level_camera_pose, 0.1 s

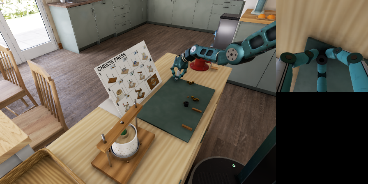R 247 596 924, -12 98 13, 69 17 -71, 17, tips 0 -16 152, 15 9 152, -15 8 152. Base. Camera 626, -2 61 79, 100 3 0
R562649481488598513569517429017t500500500i500500500m500500500 B500500500

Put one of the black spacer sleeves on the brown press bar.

R562648481488598513569517429001t500510495i487493493m513493493
